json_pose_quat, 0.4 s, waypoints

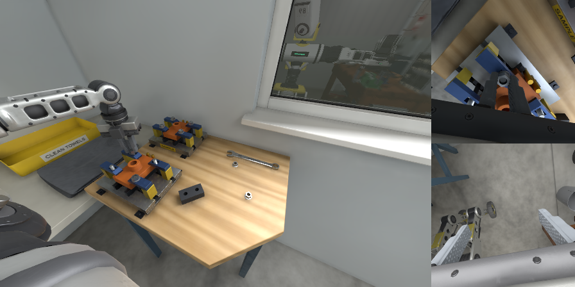R 269 -419 206, 0 0 -100, -7 -100 0, 110. L 353 499 111, 0 0 -100, 58 -82 0, 18. Base. Camera 118 37 455, 71 34 -61, 43 -90 0
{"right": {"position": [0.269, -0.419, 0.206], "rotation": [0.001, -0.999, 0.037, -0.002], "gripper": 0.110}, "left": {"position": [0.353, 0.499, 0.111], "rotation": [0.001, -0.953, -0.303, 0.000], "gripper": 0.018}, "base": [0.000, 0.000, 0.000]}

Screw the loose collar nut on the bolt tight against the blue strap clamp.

{"left": {"rotation": [0.001, -0.992, 0.129, 0.000], "gripper": 0.000}}
